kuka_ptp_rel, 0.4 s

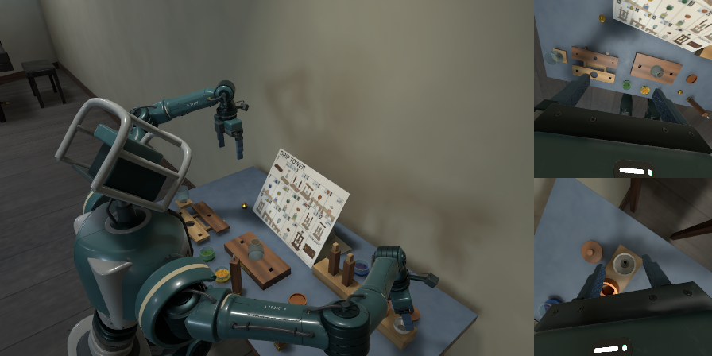R joints 100 54 -113 79 -101 71 -106, 572 -424 100, 24 -25 -94, -71 -70 1, 65. L joints 131 44 -106 83 -63 106 -141, 466 267 370, 0 1 -100, 0 -100 -1, 110. Torso joints 281. Base. Camera -98 -717 924, 51 69 -51, 80 -60 -3

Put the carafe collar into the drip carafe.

R: PTP_REL {A1 -1.15, A2 -0.29, A3 -0.20, A4 -0.14, A5 -0.50, A6 -1.09, A7 0.66}
L: PTP_REL {A1 -0.03, A2 -0.07, A3 0.00, A4 -0.08, A5 0.00, A6 0.01, A7 -0.01}
